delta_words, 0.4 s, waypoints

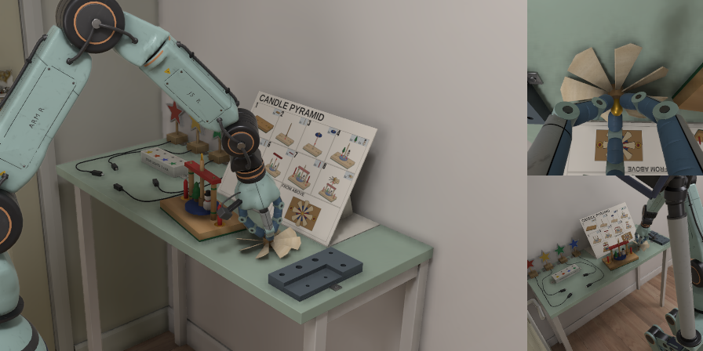R 21 687 1376, 23 94 23, -27 -17 95, 11, tips 0 -11 147, 12 8 147, -13 8 146. Base. Camera 724, 1 38 93, 100 -2 0

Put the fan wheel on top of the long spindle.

R up 13 cw 1 close 11t500508496i488493493m510494495 B500500500
